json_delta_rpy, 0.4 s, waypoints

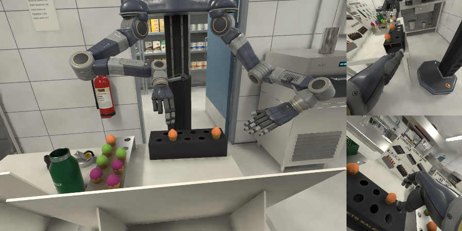R 449 -81 145, 39 2 -92, 92 8 39, 48, tips 15 15 124, 23 78 126, 6 78 125, -10 40 65, -22 40 58. L 383 320 57, -44 -14 -89, -25 97 -3, 28, tips 55 -104 74, 26 -140 101, 5 -154 102, -17 -145 97, -40 -123 85. Base. Camera 1067 -94 434, -91 4 -40, 7 100 -4

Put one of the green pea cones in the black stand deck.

{"right": {"position": {"x": 67.1, "y": -130.4, "z": 2.0}, "rotation": {"roll": 1.2, "pitch": 1.1, "yaw": -7.6}, "thumb": {"thumb_x": 0.1, "thumb_y": -0.7, "thumb_z": 0.0}, "index": {"index_x": -0.1, "index_y": -0.1, "index_z": 0.0}, "middle": {"middle_x": -0.1, "middle_y": -0.1, "middle_z": 0.0}, "ring": {"ring_x": 0.0, "ring_y": 0.0, "ring_z": 0.1}, "little": {"little_x": 1.0, "little_y": -1.0, "little_z": 1.0}}, "left": {"position": {"x": 0.1, "y": -0.7, "z": 0.0}, "index": {"index_x": 0.3, "index_y": -2.9, "index_z": -3.8}, "middle": {"middle_x": 0.3, "middle_y": 0.6, "middle_z": 0.4}, "ring": {"ring_x": 0.0, "ring_y": -0.3, "ring_z": -0.3}, "little": {"little_x": 0.0, "little_y": 0.0, "little_z": -0.1}}, "base": {"forward": 0.1, "left": 0.0, "turn_left": 0.0}}
